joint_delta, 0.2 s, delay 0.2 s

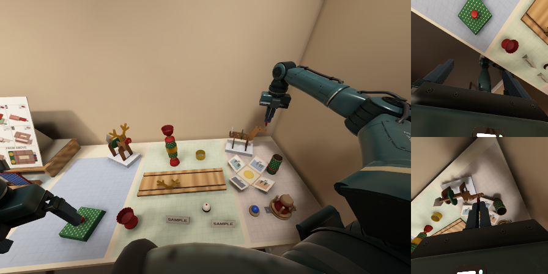R joints 88 65 -80 66 86 -97 -139, 495 -520 222, 0 0 -100, -66 -75 0, 4. L joints 85 67 -78 130 -87 97 -116, 340 247 218, 0 0 -100, 0 -100 0, 110. Torso joints 422. Base. Head -24 39. Camera 108 -34 561, 71 -31 -63, -40 -92 0

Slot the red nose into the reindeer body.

R483501499492498523475496 B500500500 E500500
